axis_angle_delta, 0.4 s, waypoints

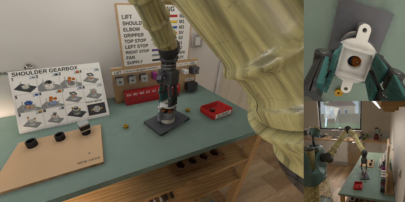R 157 -733 945, 0 0 -100, 41 -91 0, 48. Camera 365 -162 1263, -20 -86 -47, -97 24 -3

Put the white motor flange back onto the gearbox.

position: 0.2 0.1 -1.0; rotation: 0.21 -0.95 0.24 0.1; gripper: 3.6
